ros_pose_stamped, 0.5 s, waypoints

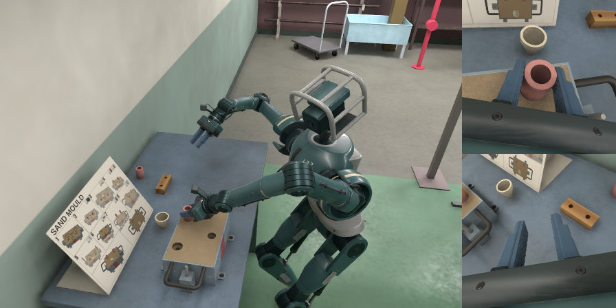R 462 -299 237, 75 33 -57, 40 -91 0, 31. L 567 1 137, 55 -60 -59, -73 -68 1, 34. Base. Camera 707 1006 1067, -25 -79 -56, -96 29 1
right_pose: {position: {x: 0.4615, y: -0.2990, z: 0.2368}, orientation: {x: -0.868, y: -0.182, z: -0.452, w: 0.097}}
right_gripper: {position: 0.0307}
left_pose: {position: {x: 0.5668, y: 0.0006, z: 0.1367}, orientation: {x: 0.818, y: -0.353, z: 0.416, w: 0.185}}
left_gripper: {position: 0.0345}
base: {forward: 0.0000, left: 0.0000, turn_left: 0.000}

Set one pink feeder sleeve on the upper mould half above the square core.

right_pose: {position: {x: 0.4614, y: -0.2992, z: 0.2364}, orientation: {x: -0.868, y: -0.182, z: -0.452, w: 0.097}}
right_gripper: {position: 0.0314}
left_pose: {position: {x: 0.5668, y: 0.0006, z: 0.1230}, orientation: {x: 0.817, y: -0.354, z: 0.415, w: 0.185}}
left_gripper: {position: 0.0238}
base: {forward: 0.0001, left: -0.0001, turn_left: 0.000}
